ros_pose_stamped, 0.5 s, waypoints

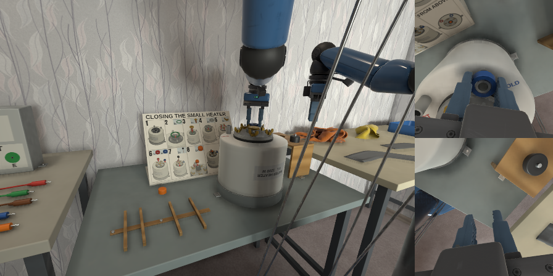R 346 -237 282, 0 0 -100, 70 -71 0, 27. L 472 -65 243, 1 -1 -100, -59 -81 0, 34. Base. Camera -169 406 394, 89 -37 -27, -38 -93 2
right_pose: {position: {x: 0.3455, y: -0.2372, z: 0.2815}, orientation: {x: -0.925, y: -0.380, z: 0.001, w: 0.001}}
right_gripper: {position: 0.0267}
left_pose: {position: {x: 0.4721, y: -0.0652, z: 0.2434}, orientation: {x: 0.951, y: -0.310, z: 0.005, w: 0.001}}
left_gripper: {position: 0.0342}
base: {forward: 0.0000, left: 0.0000, turn_left: 0.000}

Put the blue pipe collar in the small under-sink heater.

left_pose: {position: {x: 0.4723, y: -0.0645, z: 0.2310}, orientation: {x: 0.951, y: -0.310, z: 0.005, w: 0.001}}
left_gripper: {position: 0.0249}
base: {forward: 0.0000, left: -0.0001, turn_left: 0.000}
